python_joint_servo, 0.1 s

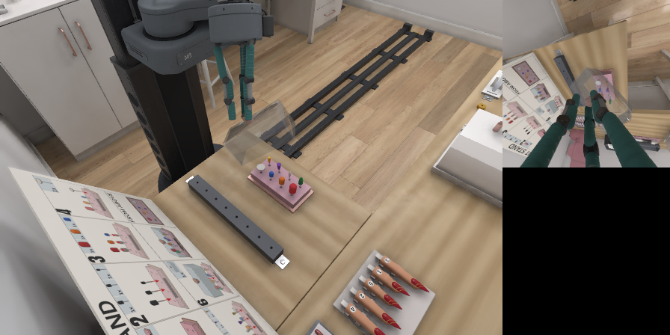R joints -52 86 3 138 -25 14 -45, 444 -97 175, 34 -32 -88, -39 81 -45, 26. Torso joints 712. Base. Camera 805 -410 577, -46 42 -78, 71 70 -4
arm.servo_j([-0.915, 1.509, 0.053, 2.408, -0.437, 0.241, -0.793])
arm.gripper.move(0.026)
torso.move(0.712)
base.move(0.000, 0.000, 0.000)

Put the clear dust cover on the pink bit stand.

arm.servo_j([-0.864, 1.480, 0.046, 2.405, -0.200, 0.246, -0.802])
arm.gripper.move(0.017)
